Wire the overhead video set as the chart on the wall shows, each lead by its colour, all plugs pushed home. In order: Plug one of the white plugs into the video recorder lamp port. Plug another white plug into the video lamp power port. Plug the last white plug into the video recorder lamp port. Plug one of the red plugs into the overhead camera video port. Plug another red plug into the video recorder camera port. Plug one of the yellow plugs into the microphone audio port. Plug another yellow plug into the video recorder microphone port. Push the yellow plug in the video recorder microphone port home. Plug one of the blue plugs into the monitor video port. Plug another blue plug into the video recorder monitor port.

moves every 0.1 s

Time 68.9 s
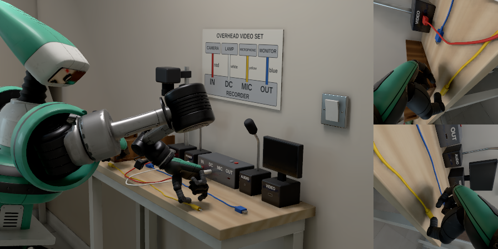C510 R505616594534580451582500557012t517528607i518566608m506544574r490540566l478539560e500540532 L431616711467581549416499445012t518472606i517434608m506456574r490460566l478461560e343563686

R500508497499501498500 L495509496500499500500
R500511497 L495512496
R500510498 L498512497
R500508499 L500509499
R500505500 L500507500
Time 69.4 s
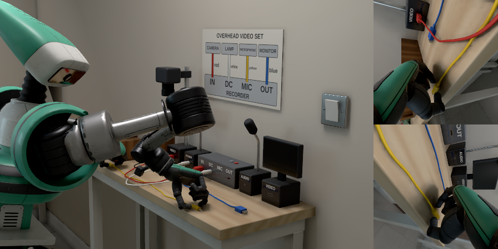C510 R506621593535579450583499556012t517528607i518566608m506544574r490540566l478539560e500543534 L430621709467581549417499445012t518472606i517434608m506456574r490460566l478461560e343564686

L500503500
Rt501500500
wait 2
R500502500t501505500i500495500 L500502500t500495500i500505500
R500503500 L500503500
hold
